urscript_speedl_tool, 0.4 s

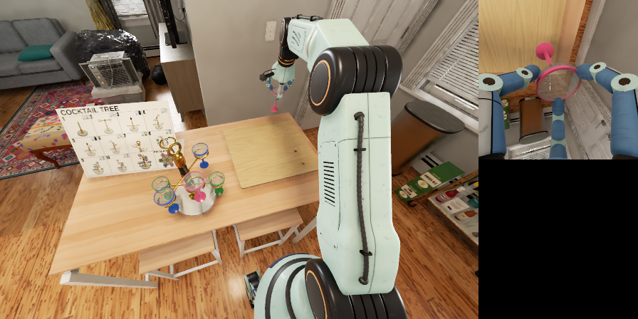R 172 405 702, 3 95 32, 9 -33 94, 52, tips 0 -33 146, 30 17 146, -29 17 146. Base. Head -16 52. Camera 1550, 0 79 62, 100 0 0

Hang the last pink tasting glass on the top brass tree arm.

speedl(in_tool([0.181, -0.124, -0.150, 0.01, -0.03, 0.06]), a=5)
rq_move(189)
set_thumb([0.000, 0.000, 0.000])
set_index([0.000, 0.000, 0.000])
set_middle([0.000, 0.000, 0.000])
set_base([0.000, 0.000, 0.000])
set_head([0.00, 0.00])
